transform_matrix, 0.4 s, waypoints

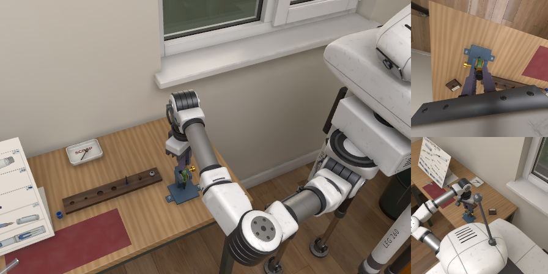R 581 -263 149, 0 1 -100, 86 51 0, 15. Base. Camera 853 354 931, -34 -62 -71, -90 43 5
matrix: -0.506 0.863 -0.005 0.581 0.863 0.506 0.007 -0.263 0.009 0.000 -1.000 0.149; gripper: 0.015
base: 0.000 0.000 0.000

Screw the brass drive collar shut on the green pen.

matrix: -0.241 0.970 -0.002 0.580 0.970 0.241 0.007 -0.263 0.007 -0.001 -1.000 0.149; gripper: 0.000
